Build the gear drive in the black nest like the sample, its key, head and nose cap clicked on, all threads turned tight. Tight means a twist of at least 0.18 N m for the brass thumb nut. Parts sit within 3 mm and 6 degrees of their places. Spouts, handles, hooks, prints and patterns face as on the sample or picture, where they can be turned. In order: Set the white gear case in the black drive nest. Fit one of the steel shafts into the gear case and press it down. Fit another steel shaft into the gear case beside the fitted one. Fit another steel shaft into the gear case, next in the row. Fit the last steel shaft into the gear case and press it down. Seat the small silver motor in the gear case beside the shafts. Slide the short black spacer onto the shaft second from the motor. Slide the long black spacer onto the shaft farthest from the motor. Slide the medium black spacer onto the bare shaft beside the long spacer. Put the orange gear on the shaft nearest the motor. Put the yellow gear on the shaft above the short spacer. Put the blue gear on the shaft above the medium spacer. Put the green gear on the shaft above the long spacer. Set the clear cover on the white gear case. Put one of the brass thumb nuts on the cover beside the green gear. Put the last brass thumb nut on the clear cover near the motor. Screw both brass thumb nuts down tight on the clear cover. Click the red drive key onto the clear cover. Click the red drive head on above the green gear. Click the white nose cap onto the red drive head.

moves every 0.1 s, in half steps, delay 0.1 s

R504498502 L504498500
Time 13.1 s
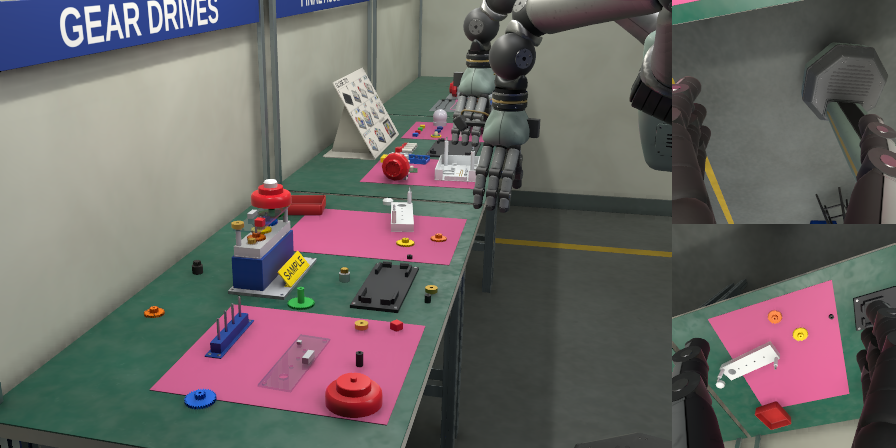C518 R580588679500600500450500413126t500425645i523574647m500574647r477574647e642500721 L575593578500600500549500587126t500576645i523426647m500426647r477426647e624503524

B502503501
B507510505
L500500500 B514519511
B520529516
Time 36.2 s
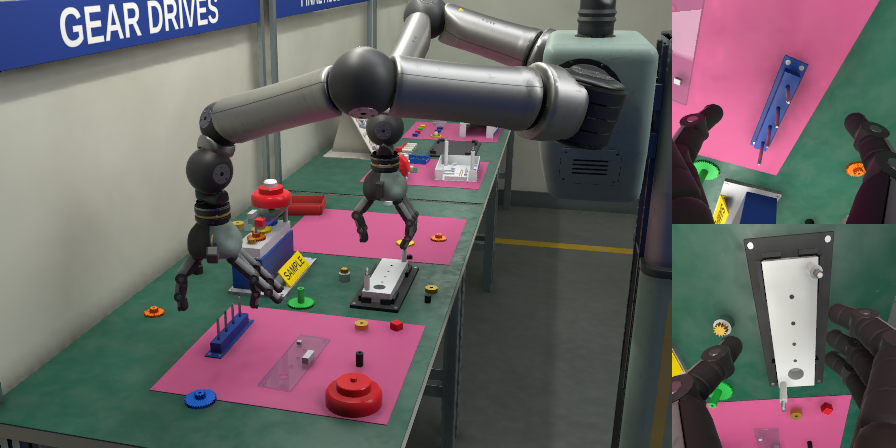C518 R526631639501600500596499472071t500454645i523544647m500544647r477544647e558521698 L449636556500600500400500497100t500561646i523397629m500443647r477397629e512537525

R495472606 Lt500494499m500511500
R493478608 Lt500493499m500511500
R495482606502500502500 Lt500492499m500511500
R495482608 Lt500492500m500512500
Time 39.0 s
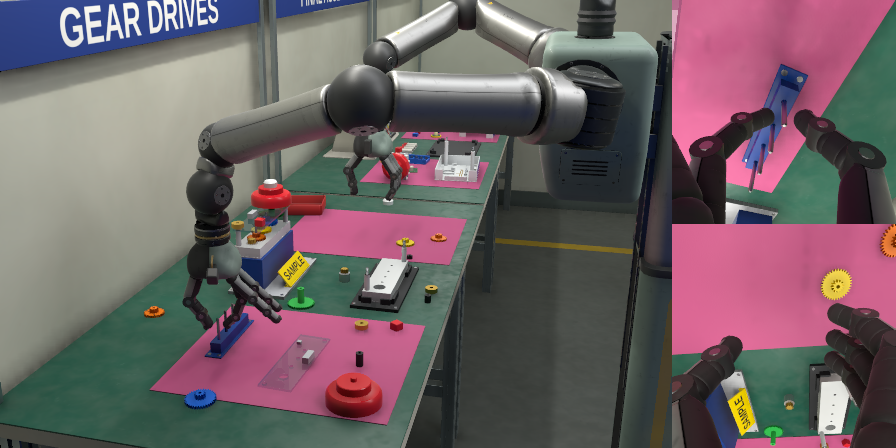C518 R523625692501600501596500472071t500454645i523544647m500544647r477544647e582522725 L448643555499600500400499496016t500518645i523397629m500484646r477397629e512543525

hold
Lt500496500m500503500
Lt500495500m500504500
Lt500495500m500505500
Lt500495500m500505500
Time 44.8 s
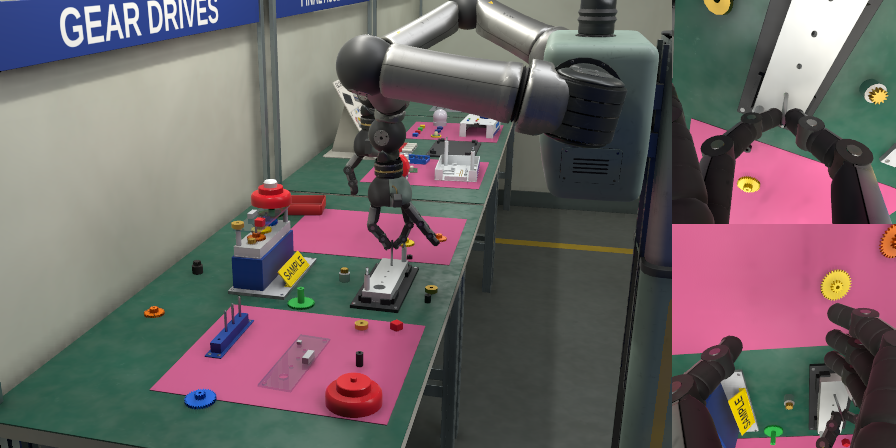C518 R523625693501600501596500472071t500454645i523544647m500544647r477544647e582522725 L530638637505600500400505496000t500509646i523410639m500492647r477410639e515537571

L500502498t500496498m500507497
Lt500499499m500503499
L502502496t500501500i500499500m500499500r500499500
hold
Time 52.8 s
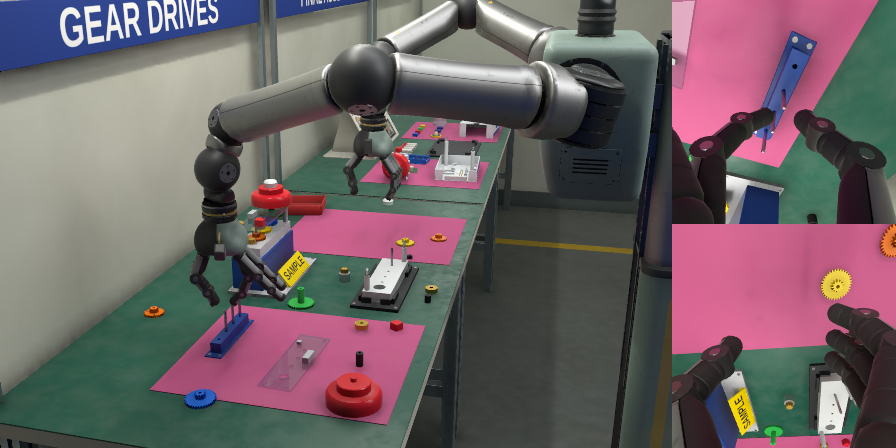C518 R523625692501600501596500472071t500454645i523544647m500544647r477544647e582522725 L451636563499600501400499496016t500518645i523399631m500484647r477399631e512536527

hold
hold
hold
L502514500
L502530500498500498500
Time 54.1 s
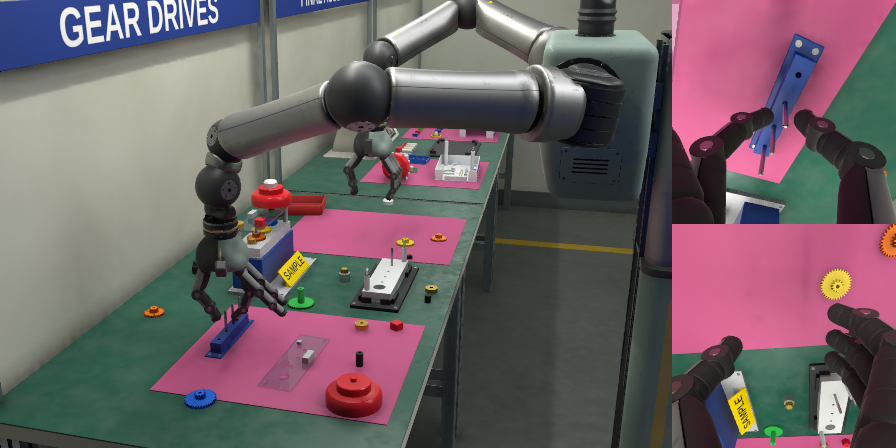C518 R523625692501600501596500472071t500454645i523544647m500544647r477544647e582522725 L451643563500600500400500496016t500518645i523399631m500484647r477399631e511542529

hold
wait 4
Lt500496500i500498498m500504500r500498498
Lt500495500m500505500
Lt500495500m500506500
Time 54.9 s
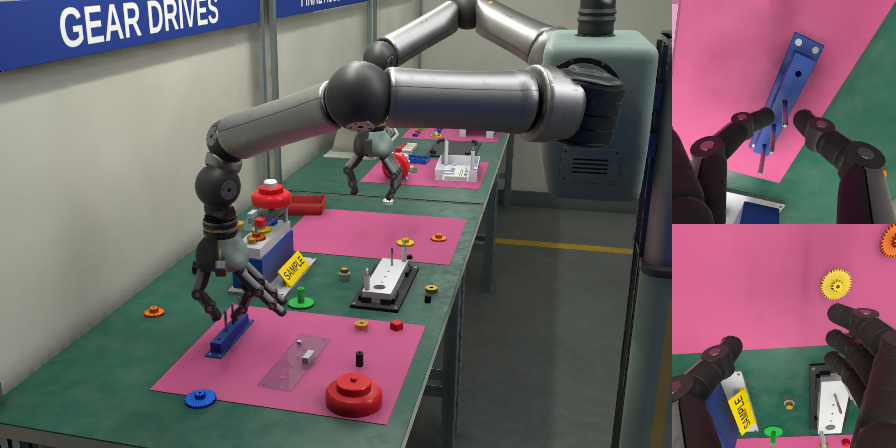C518 R523625692501600501596500472071t500454645i523544647m500544647r477544647e582522725 L451643563500600500400500496012t500516645i523400631m500486647r477400631e511542529

Lt500495500m500506500
Lt500495500m500506500
Lt500495500m500506500
Lt500499500m500502499
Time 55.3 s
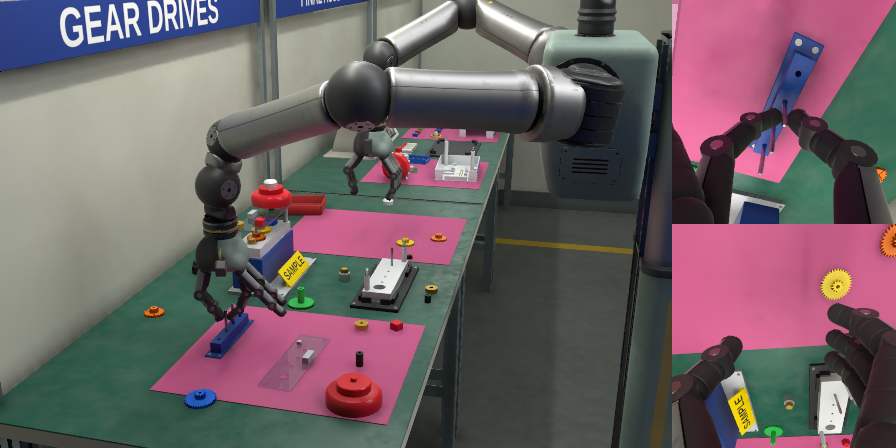C518 R523625692501600501596500472071t500454645i523544647m500544647r477544647e582522725 L451643563500600500400500496002t500511645i523400632m500491648r477400632e511542529

Lt500497498i500498498m500506497r500498498
Lt500495497i500502501m500509495r500502501
Li500504503r500504504
L502494498t500494498i500505504r500505504
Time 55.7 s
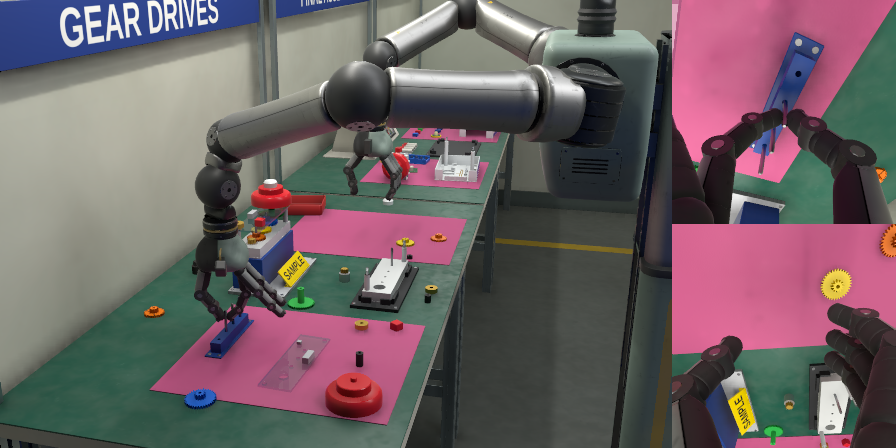C518 R523625692501600501596500472071t500454645i523544647m500544647r477544647e582522725 L451643563500600500400500496001t500511645i523405635m500492646r477404635e511542529

L502486498i500503502m500509497r500504503
L502472500
L504460500r500503502
L517456511i500498499m500509496
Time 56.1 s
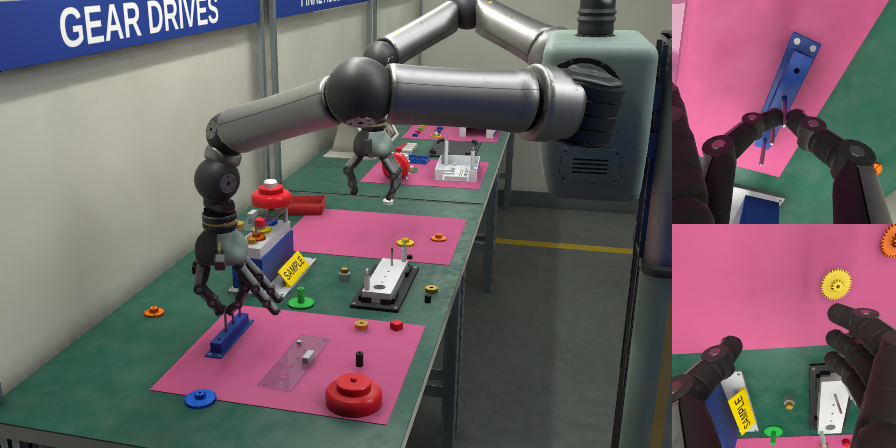C518 R523625692501600501596500472071t500454645i523544647m500544647r477544647e582522725 L451638563500600500400500496000t500510645i523411640m500492647r477408638e512539528

L540458532r500502502
L563466551r500503502
L575480560i500499499r500502501
L579490566r500500499
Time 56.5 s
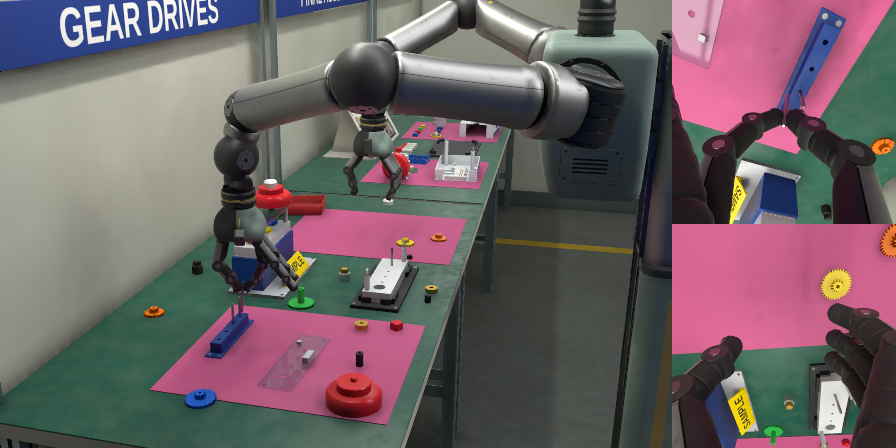C518 R523625692501600501596500472071t500454645i523544647m500544647r477544647e582522725 L462631573499600500400499496000t500510645i523409639m500492647r477413641e513535524

L579496566
L579498566i500503502
L579496566e495492528
L579496566e498476536
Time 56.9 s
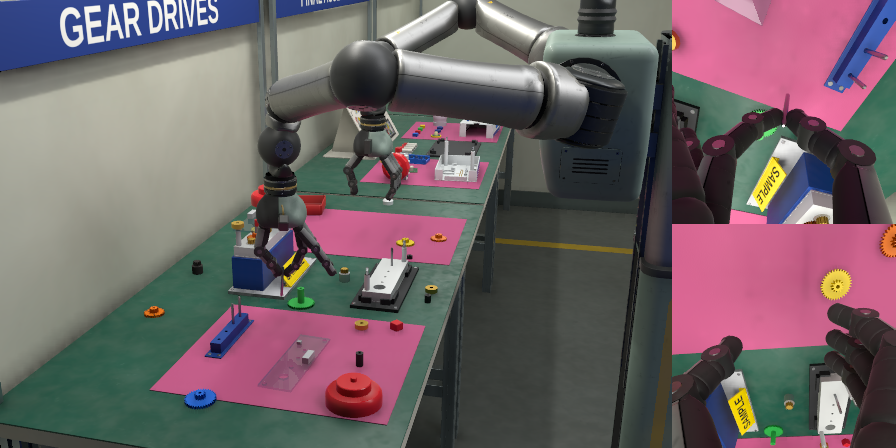C518 R523625692501600501596500472071t500454645i523544647m500544647r477544647e582522725 L480631588499600499400499496000t500510645i523411640m500492647r477414642e513534527

L579496564e498478538
L581496566
L579496566
L579496564
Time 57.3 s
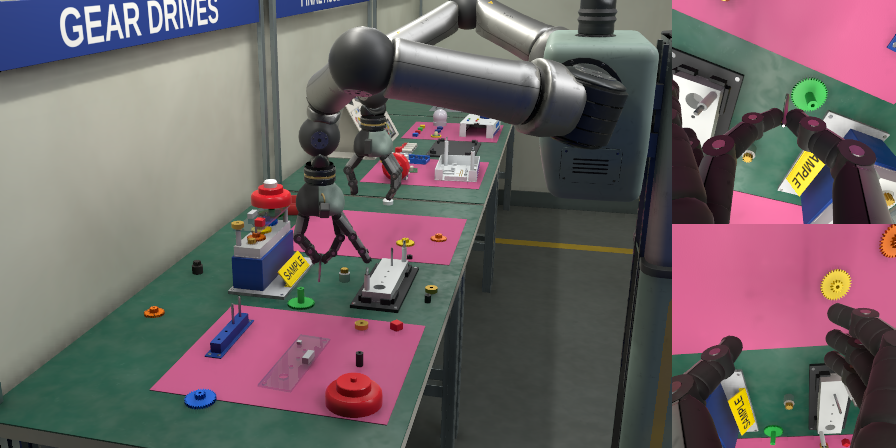C518 R524625693501600501596500472071t500454645i523544647m500544647r477544647e582522725 L497630603499600499400499496000t500510645i523412641m500492647r477414642e512531536

L577496564e499490560
L577496564e505476570
L579496566e506486572
L577498562e505500568
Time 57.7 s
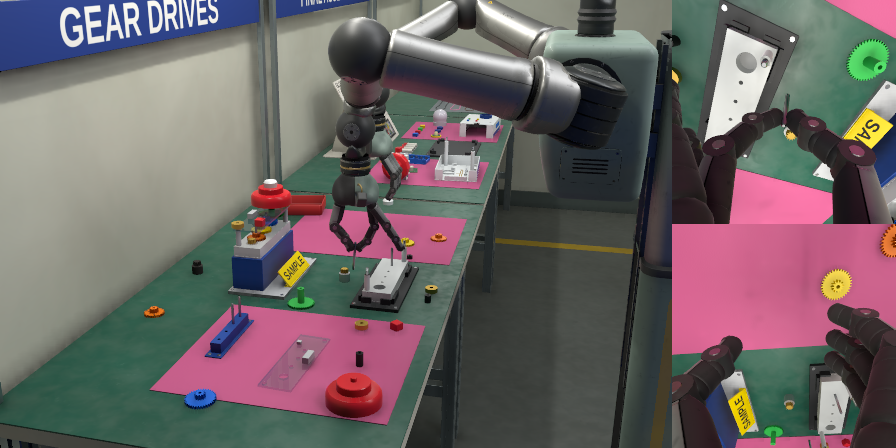C518 R523625693501600501596500472071t500454645i523544647m500544647r477544647e582522725 L514630617499600499400499496000t500510645i523412641m500492647r477414642e513528550

L573500560
L558508545
L542522532
L523522515
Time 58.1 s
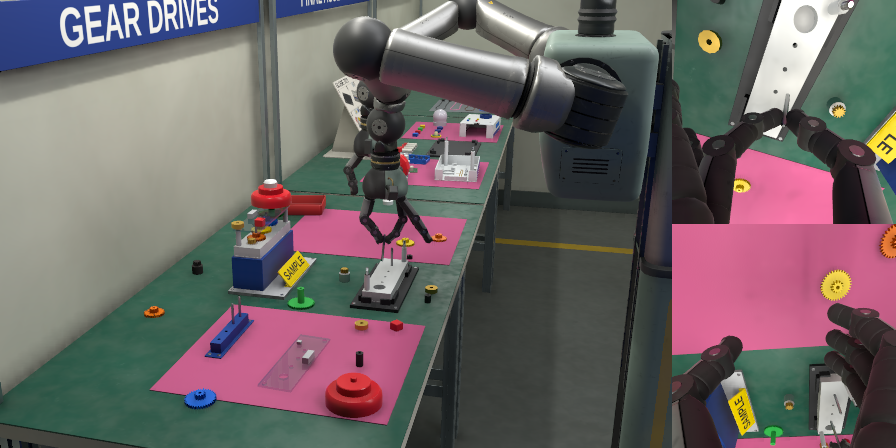C518 R524625693501600501596500472071t500454645i523544647m500544647r477544647e582522725 L527632628499600499400499496000t500510645i523412641m500492647r477414642e514530563

L508510504
hold
hold
hold
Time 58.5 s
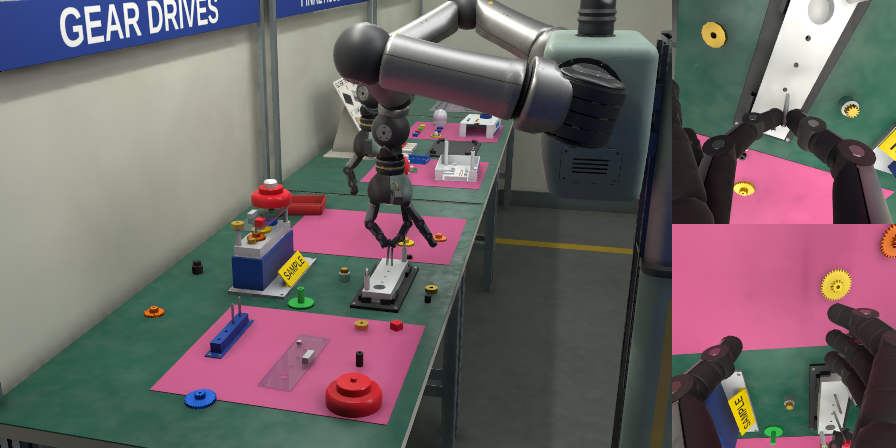C518 R523625693501600501596500472071t500454645i523544647m500544647r477544647e582522725 L528634629500600500400500496000t500510645i523412641m500492647r477414642e514531564

hold
hold
L500498496
hold
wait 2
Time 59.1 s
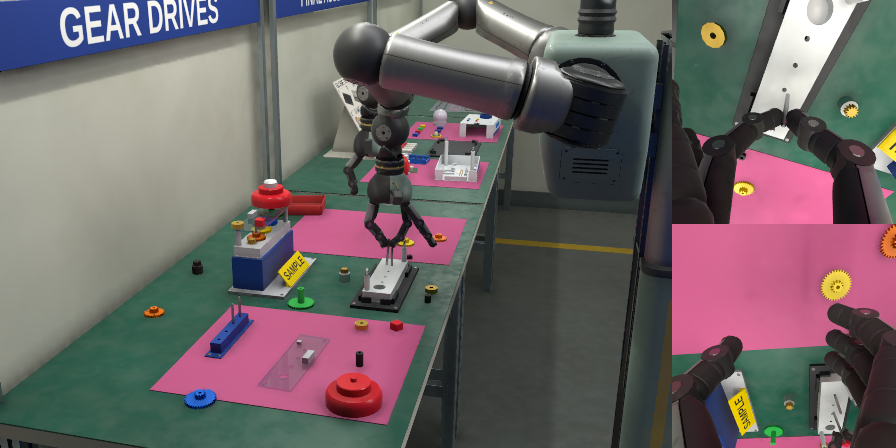C518 R523625693501600501596500472071t500454645i523544647m500544647r477544647e582522725 L528634629500600500400500496000t500510645i523412641m500492647r477414642e514531564

L500508498500500492500
L498518498501500484500
L498516496501500488500
L500508498
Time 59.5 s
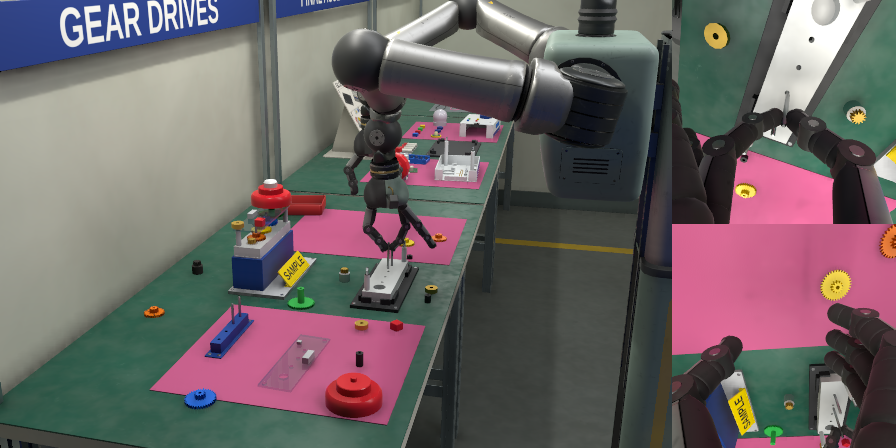C518 R523625693501600501596500472071t500454645i523544647m500544647r477544647e582522725 L527637629507600500400507496000t500510645i523412641m500492647r477414642e513534562

L504504500
L504504500
L502504498
hold
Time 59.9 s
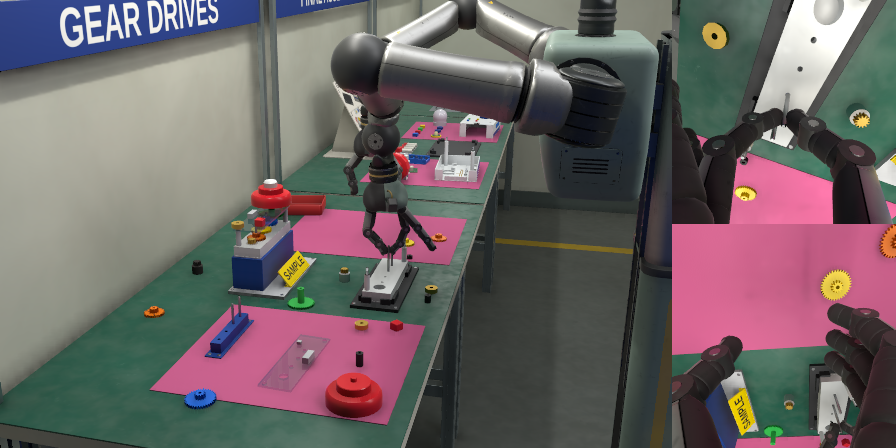C518 R524625693501600501596500472071t500454645i523544647m500544647r477544647e582522725 L527638629507600500400507496000t500510645i523412641m500492647r477414642e513535563

hold
Lt500496498m500506497r500496497
L502502498t500499499m500502499r500498499
Lt500501500m500499500r500499500
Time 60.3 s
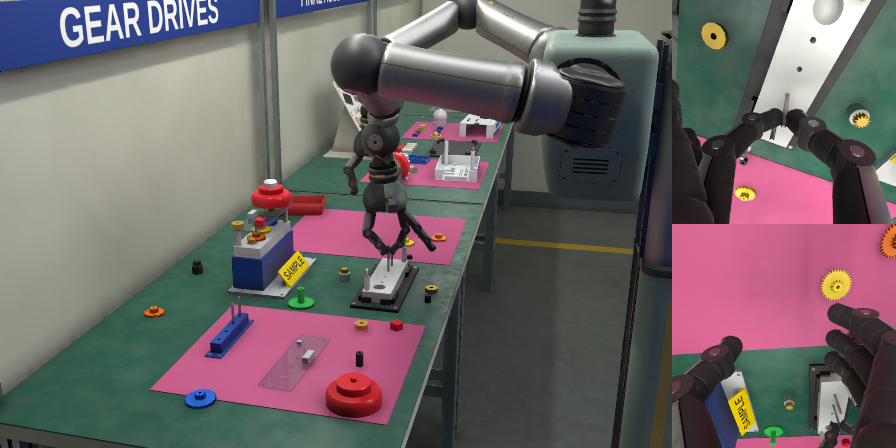C518 R523625693501600501596500472071t500454645i523544647m500544647r477544647e582522725 L527638629507600500400507496001t500510645i523412641m500492647r477415642e513535563

L502500498
L502498498t500501500
L502494498t500502500m500499500r500501500
L502490498500500502500t500504500i500498499m500497500r500499499
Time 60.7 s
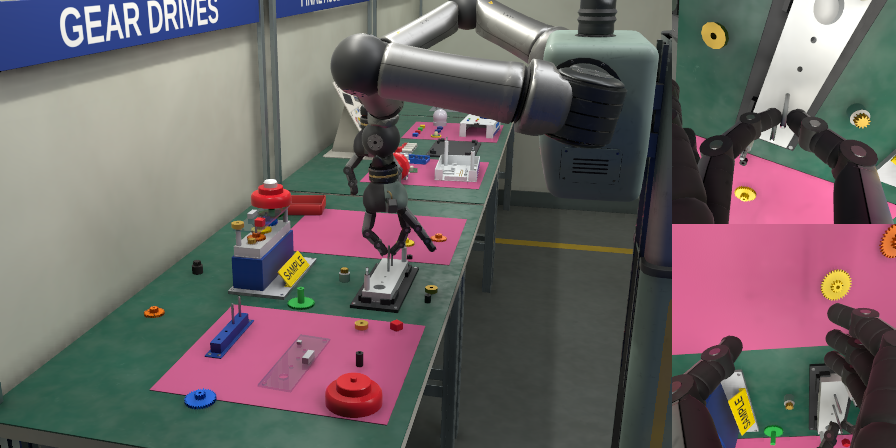C518 R523625693501600501596500472071t500454645i523544647m500544647r477544647e582522725 L527638629507600500400507496004t500512645i523412641m500490647r477414642e513535563

L502484498t500507500i500494496m500493500r500493495
L502480498500500502500t500509500i500492494m500490500r500488492
L502480496500500504500t500511500m500489500r500487491
L502482496t500512500m500489500r500490492
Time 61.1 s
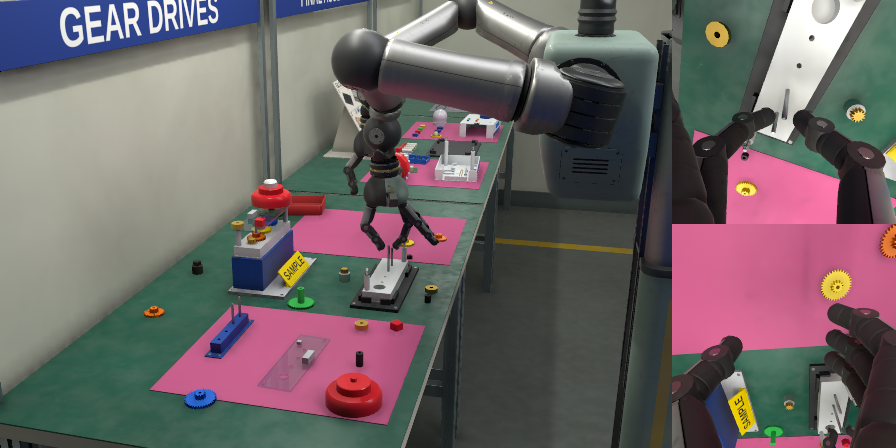C518 R523625693501600501596500472071t500454645i523544647m500544647r477544647e582522725 L528634629505600500400505496021t500520645i523407637m500482647r477404635e513533563

L504482498500500502500t500513500i500491492m500488500r500494495
L510484498500500504500t500513500i500490491m500488500
L516490499t500513500m500488500r500496496
L520496499500500502500t500513500m500488500r500498498
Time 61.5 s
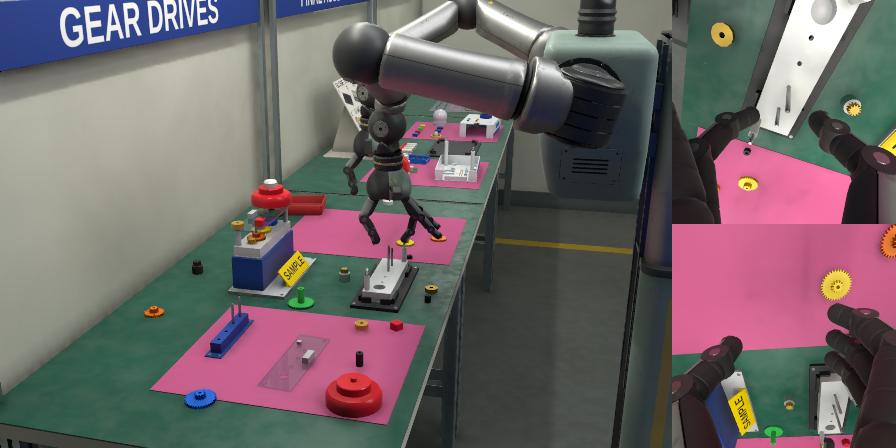C518 R523625693501600501596500472071t500454645i523544647m500544647r477544647e582522725 L529631629503600500400503496048t500534645i523403634m500468647r477399631e514531563

L520498497500500504500t500509500i500493494r500498498
L520500497r500497497
L520500497500498502500i500496496
L522502497500498502500i500499499e502496508
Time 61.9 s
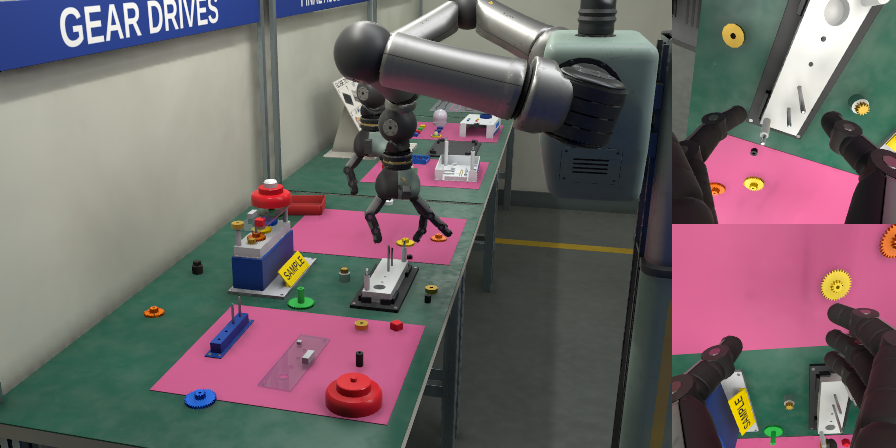C518 R523625693501600501596500472071t500454645i523544647m500544647r477544647e582522725 L533631629501600500400501496064t500542645i523397629m500460647r477400631e514531564

L520500499500500504500
L512498499
hold
L502500496
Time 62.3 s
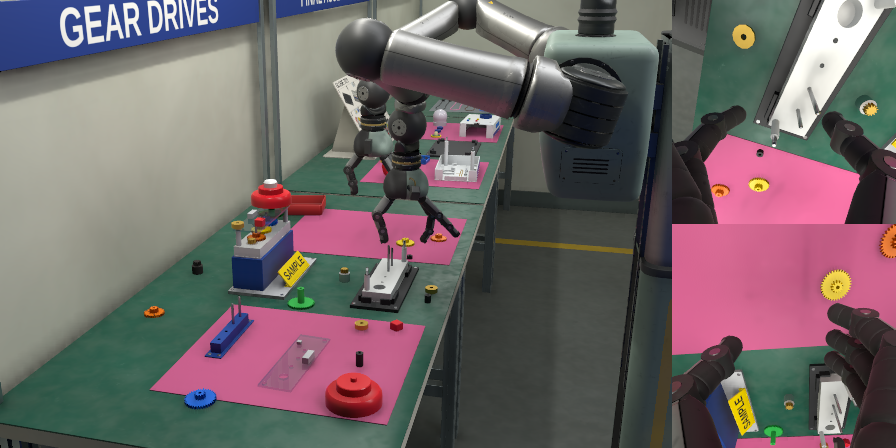C518 R524625693501600501596500472071t500454645i523544647m500544647r477544647e582522725 L536631629499600500400499496065t500543645i523397629m500460647r477400631e515530566

hold
hold
hold
L510498500
L518498501
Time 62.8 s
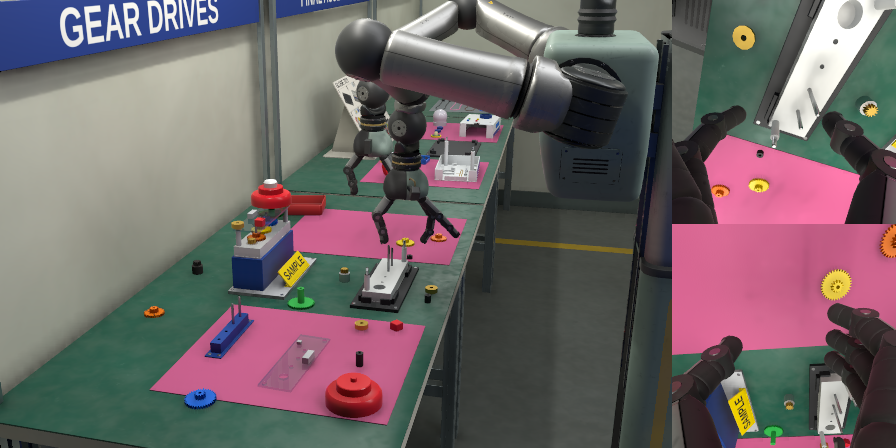C518 R523625693501600501596500472071t500454645i523544647m500544647r477544647e582522725 L536631629499600500400499496065t500543645i523397629m500460647r477400631e515530566

L516500501
L508504500
L504508498
L502510498
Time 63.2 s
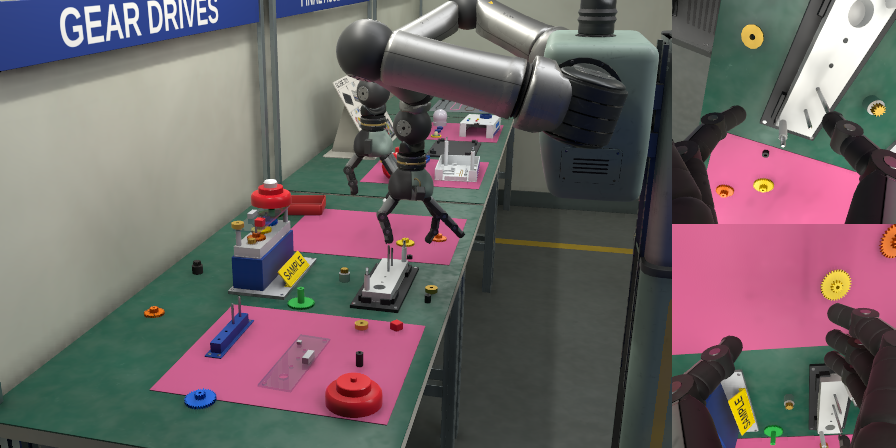C518 R524625693501600501596500472071t500454645i523544647m500544647r477544647e582522725 L538632630499600500400499496065t500543645i523397629m500460647r477400631e515531568

L502512498
L502514496
L500514496
L500516496
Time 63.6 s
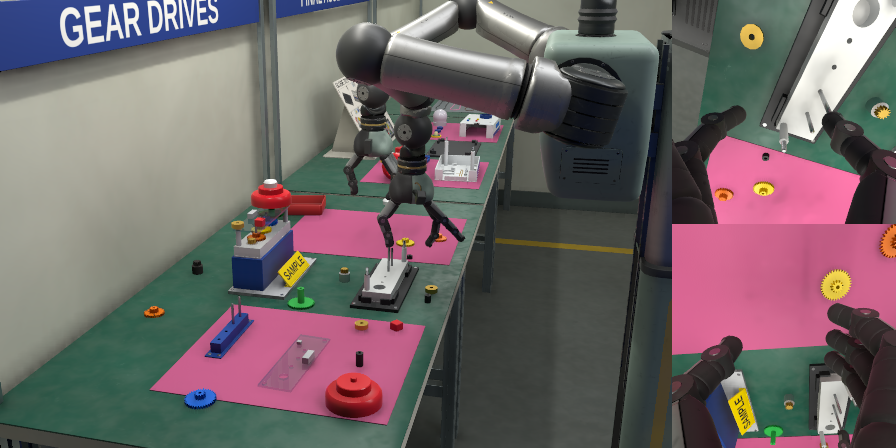C518 R524625693501600501596500472071t500454645i523544647m500544647r477544647e582522725 L539634630498600500400498496065t500542645i523397629m500460647r477400631e515532568

L502520494
L504522494
L504522494
L504522492
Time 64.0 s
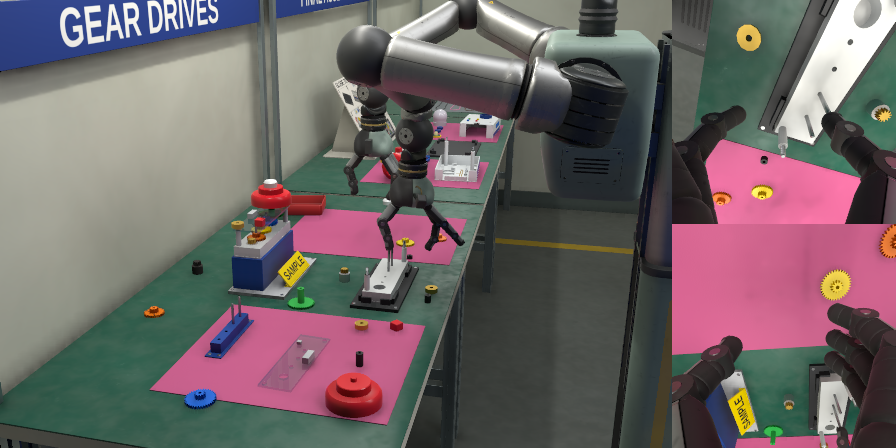C518 R524625693501600501596500472071t500454645i523544647m500544647r477544647e582522725 L539636630497600500400497496064t500542644i523397629m500460647r477400631e515533569

L504524492
L504522494t500502501
hold
L504514494t500502502
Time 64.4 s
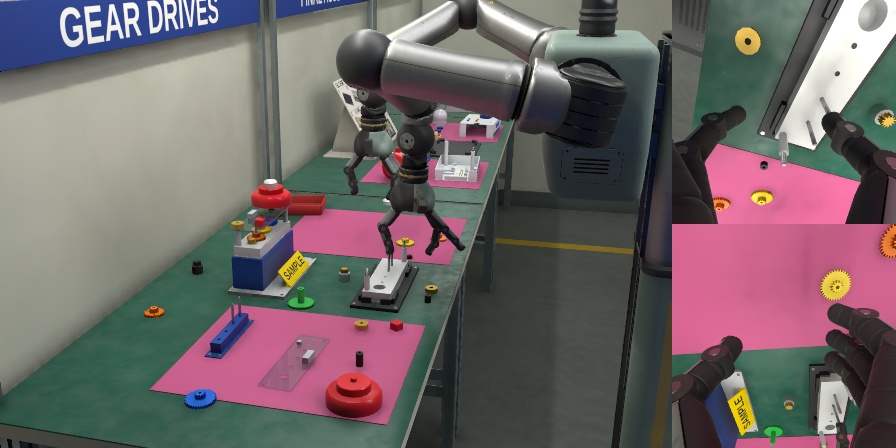C518 R524625693501600501596500472071t500454645i523544647m500544647r477544647e582522725 L539638629497600500400497496065t500542644i523397629m500460647r477400631e515534569

hold
hold
L502500496t500499501m500502499r500497498
L498482492t500495501m500505500
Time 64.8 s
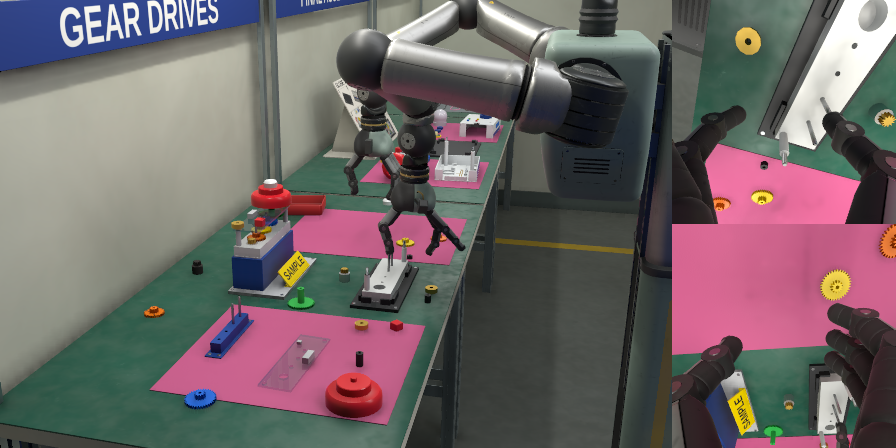C518 R524625693501600501596500472071t500454645i523544647m500544647r477544647e582522725 L539638629496600500400496496065t500543645i523398629m500460647r477400631e515534569

L477462479t500491500m500508500
L456448466t500488500m500510500
L437462451502500498500t500488500m500512500
L423484442t500488500m500512500e492484424
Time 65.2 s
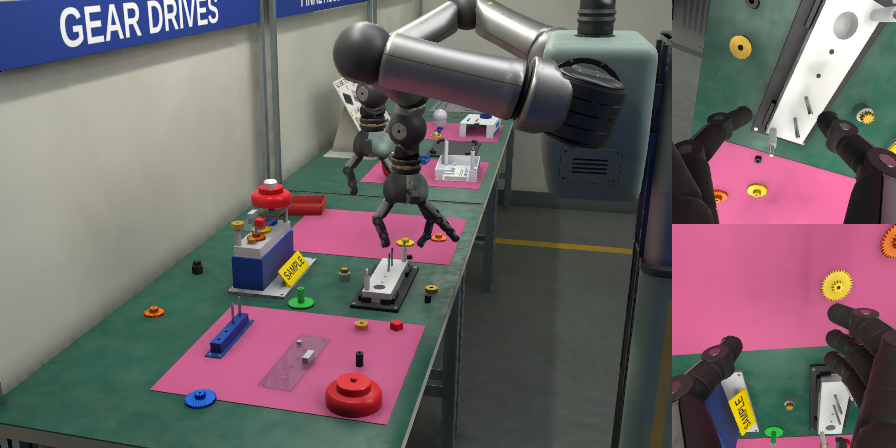C518 R523625693501600501596500472071t500454645i523544647m500544647r477544647e582522725 L532630624499600500400499496048t500535645i523397629m500468647r477398629e513529557

L415498440t500488500m500512500
L415504442t500488500m500506500
L415506440t500494500m500506500
L417506440t500498499m500502499
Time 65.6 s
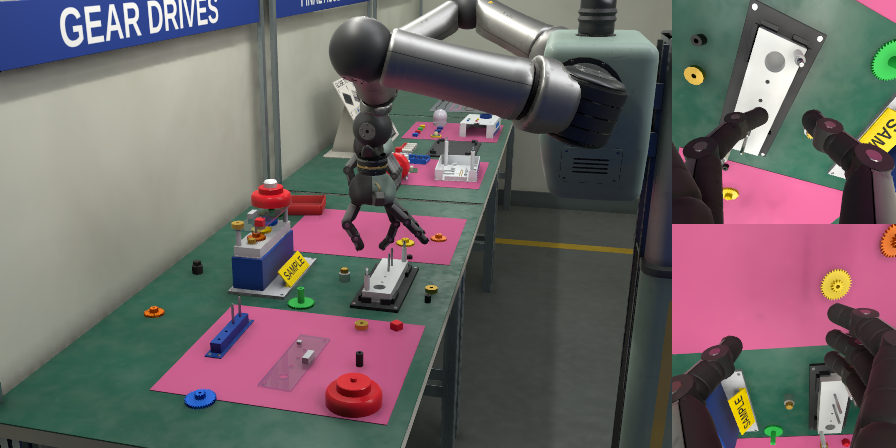C518 R523625693501600501596500472071t500454645i523544647m500544647r477544647e582522725 L513630611500600500400500496024t500522646i523397629m500480647r477397629e512528542

L419506442t500490497i500502502m500516495r500502502
L415506440t500497500i500500499m500502500r500499500
L415508440t500493498i500501501m500508497r500501501e503504470
L417508442t500501501i500499499m500495502r500500499e503500478
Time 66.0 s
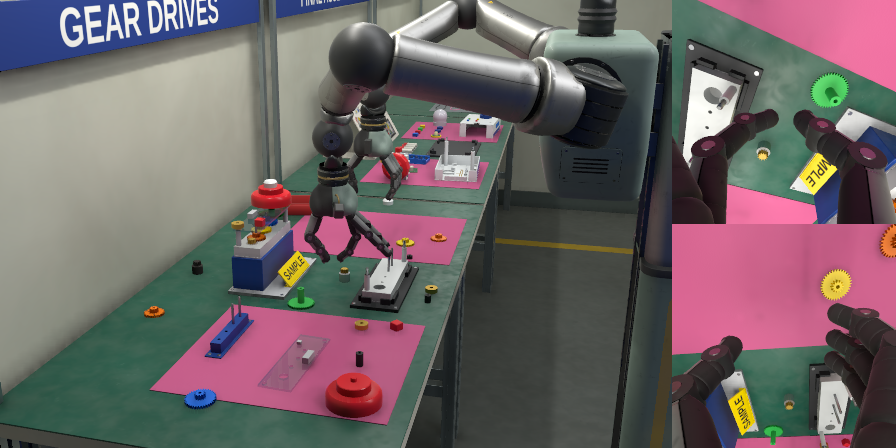C518 R523625692501600501596500472071t500454645i523544647m500544647r477544647e582522725 L494632598500600501400500496010t500516644i523399630m500488645r477397629e513530532

L417506442i500497497
L417506442i500498498r500497497
L417506442i500498498r500498498
L417506440t500501500
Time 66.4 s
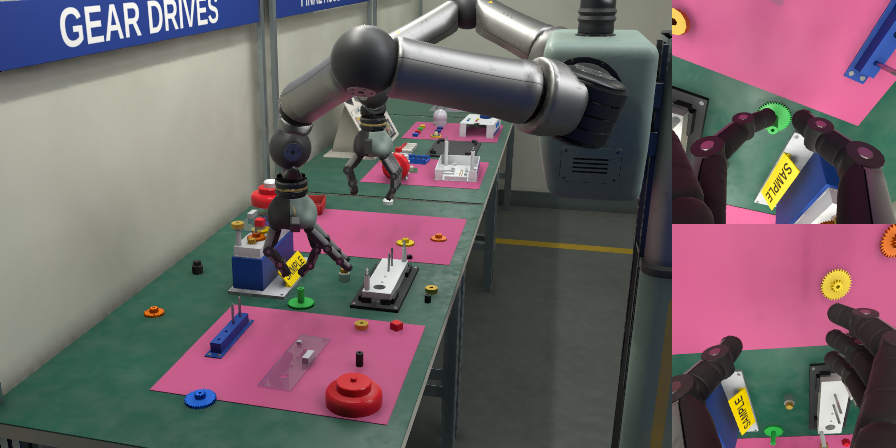C518 R523625692501600501596500472071t500454645i523544647m500544647r477544647e582522725 L475633586500600501400500496014t500517645i523399631m500485646r477401632e513531529

L419506442i500497497
L423506446e493526514
L438504457r500497498e493526516
L454502466e493520520
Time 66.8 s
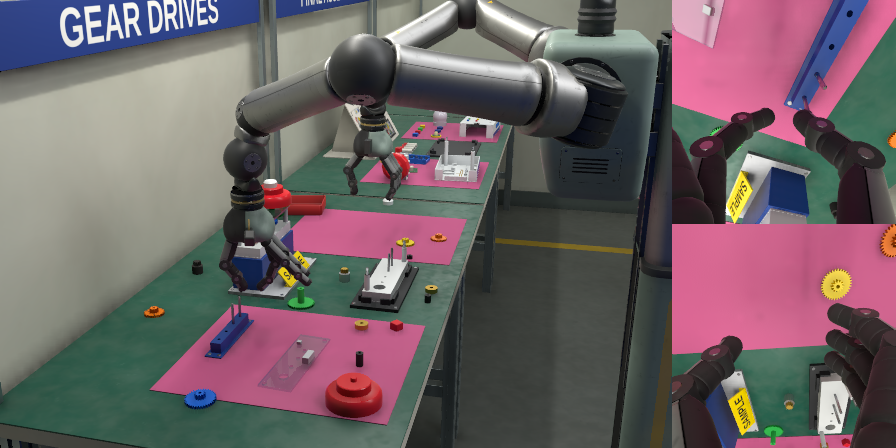C518 R523625692501600501596500472071t500454645i523544647m500544647r477544647e582522725 L458635574500600501400500496015t500517645i523399631m500484646r477402633e512535530

L475500483500502502500r500496496
Lr500497497
hold
L504498498
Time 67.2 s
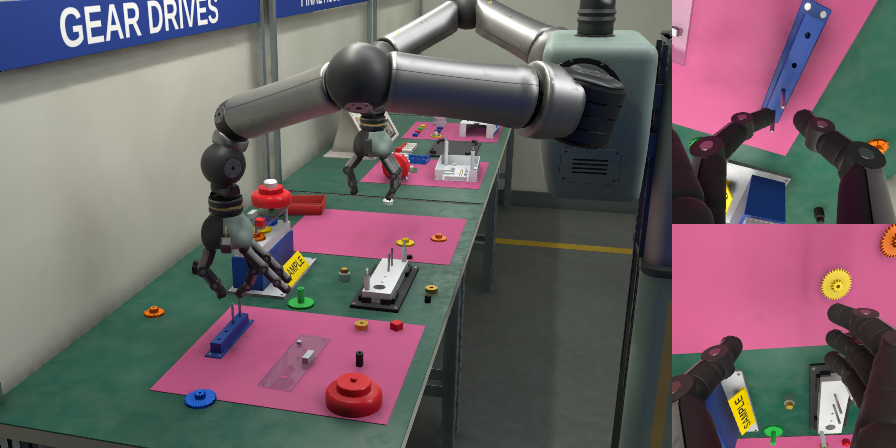C518 R523625692501600501596500472071t500454645i523544647m500544647r477544647e582522725 L453635571500600501400500497015t500517645i523399631m500484646r477398630e512536531

L502500498
L502514500
L504530500
L504534500
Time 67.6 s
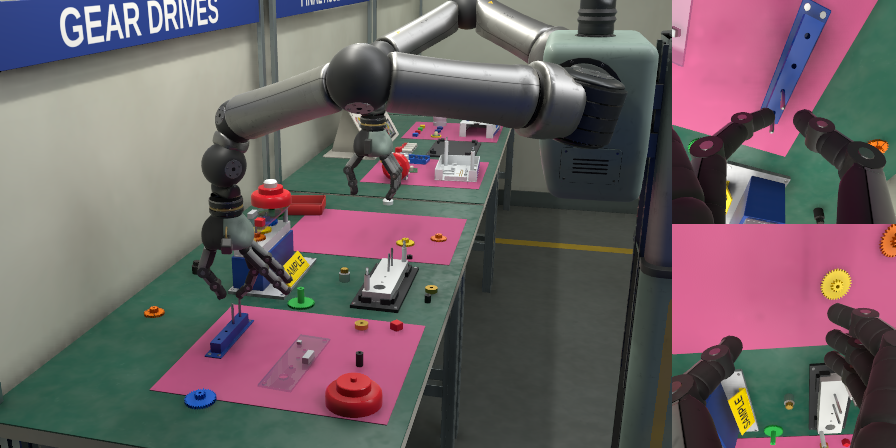C518 R523625692501600501596500472071t500454645i523544647m500544647r477544647e582522725 L453638571499600501400499497015t500517645i523399631m500484646r477398629e511538531

L504528500
L504516500
hold
L502498498
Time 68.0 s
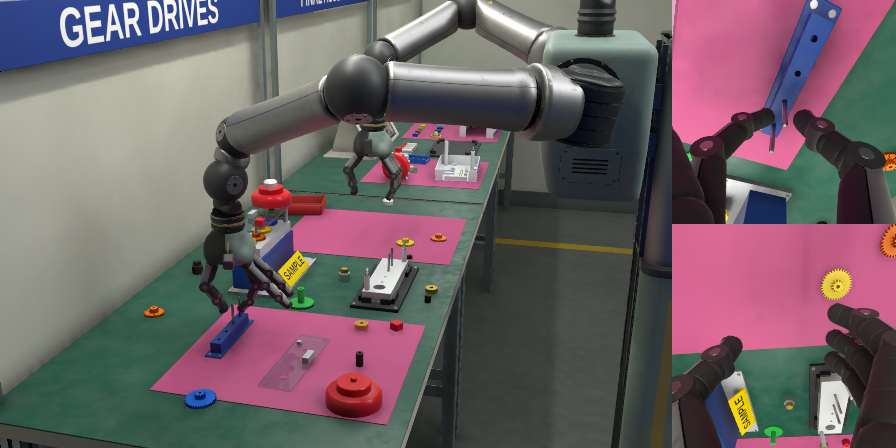C518 R523625692501600501596500472071t500454645i523544647m500544647r477544647e582522725 L453643571499600501400499497015t500517645i523399631m500484646r477398629e511540532

hold
Lt500498500i500498498m500501500
Lt500495500m500504500
hold
Lt500495500m500505500
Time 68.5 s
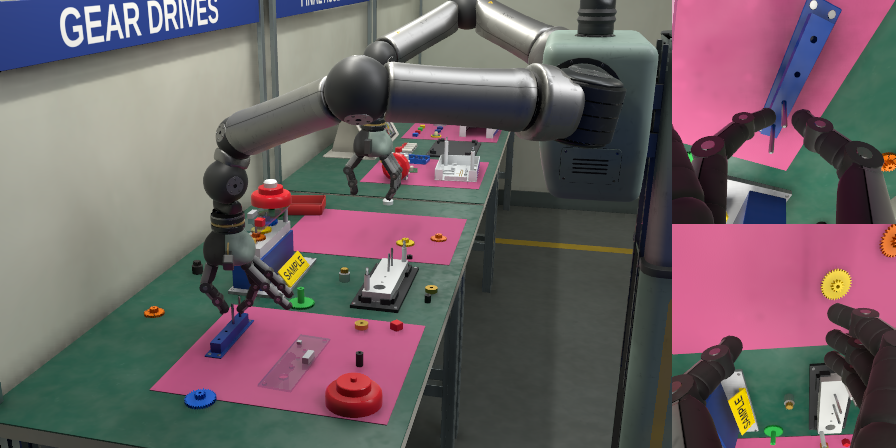C518 R523625692501600501596500472071t500454645i523544647m500544647r477544647e582522725 L453643570499600501400499497009t500514645i523400632m500487646r477398629e511541532

Lt500495500m500505500
Lt500495500m500505500
Lt500495500m500505500
Lt500499499m500503499
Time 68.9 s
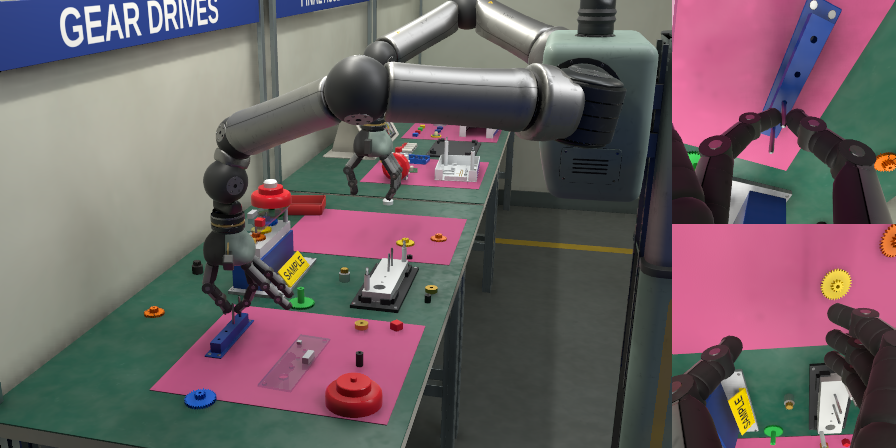C518 R523625692501600501596500472071t500454645i523544647m500544647r477544647e582522725 L453643571499600501400499497002t500510645i523400632m500490647r477398629e511540532

Lt500496498i500500499m500508496r500504504
Li500503503m500509495r500506505
L502498500t500494497i500505504m500509496r500506505
L502490500i500504503m500508497r500506505
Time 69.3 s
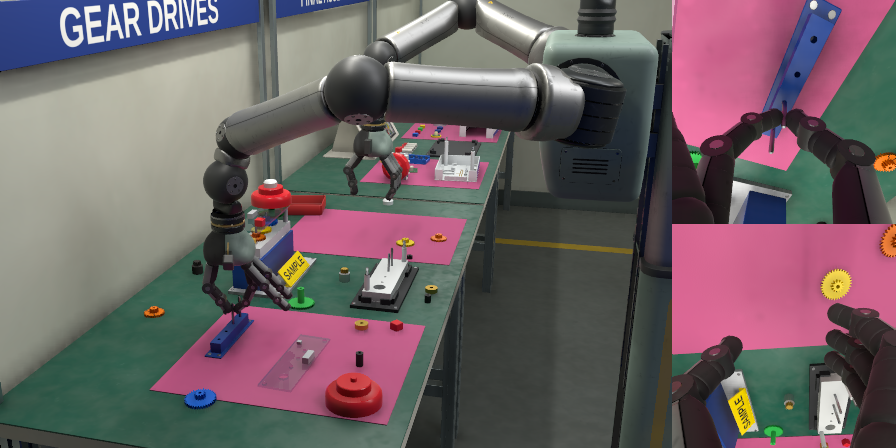C518 R523625692501600501596500472071t500454645i523544647m500544647r477544647e582522725 L453643571499600501400499497001t500510645i523404635m500492646r477403634e511540532

L502480500i500504503r500506505
L504466500t500494498i500504503r500507505
L508458502i500504503r500504503
L529456519
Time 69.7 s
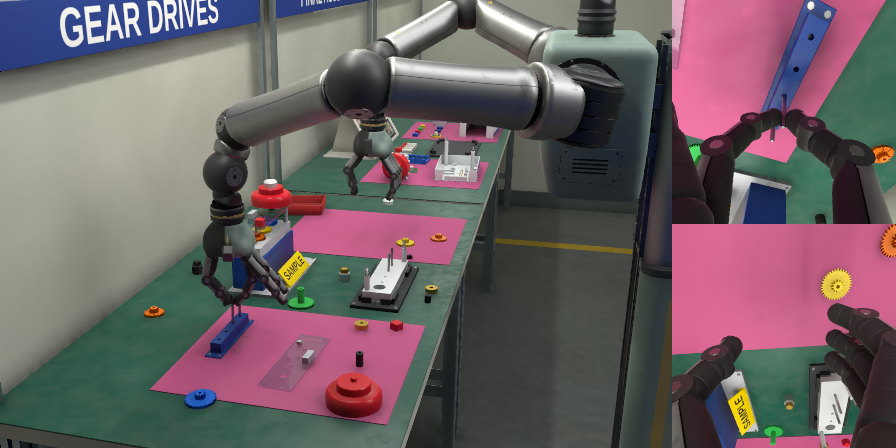C518 R523625692501600501596500472071t500454645i523544647m500544647r477544647e582522725 L453637571499600501400499496000t500509645i523408638m500491647r477409639e511537531

L556460537t500495498i500501500r500501501
L572472548i500499499m500509496r500501500
L583486554
L585494556i500503502r500499499
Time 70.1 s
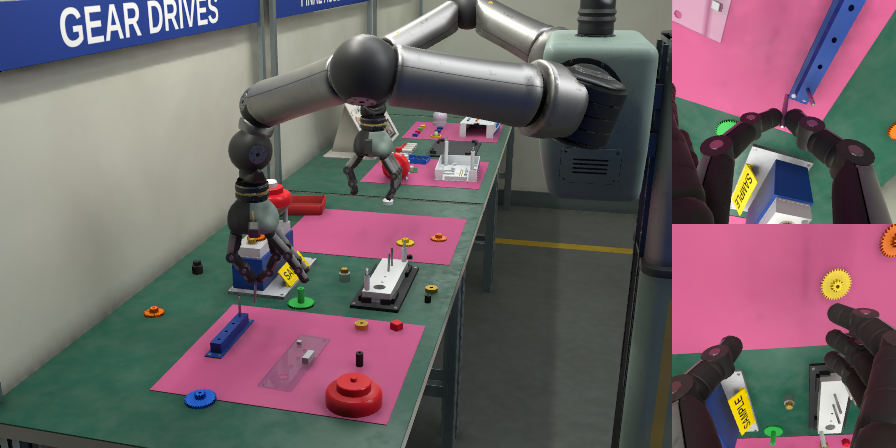C518 R524625692501600501596500472071t500454645i523544647m500544647r477544647e582522725 L467631581499600501400499497000t500509645i523409639m500491647r477412641e513533527

L585496558e499492514
L585496558
L585496558
L585496556
